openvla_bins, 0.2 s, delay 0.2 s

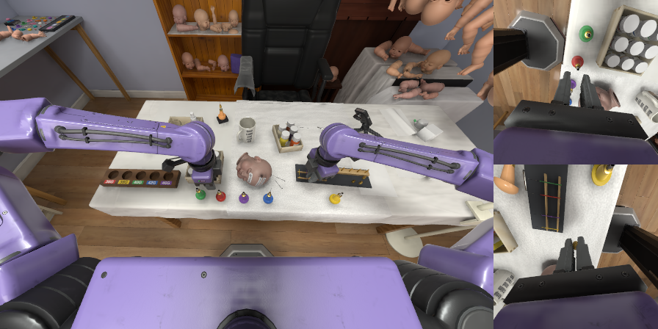R 239 47 604, 1 52 85, 23 83 -51, 10. L -116 59 541, 0 53 85, 0 -85 53, 22. Base. Head 0 58. Camera 655, 0 -53 -85

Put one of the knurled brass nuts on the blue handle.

89 132 115 130 143 154 0 128 128 128 128 128 128 59 128 128 128 128 128
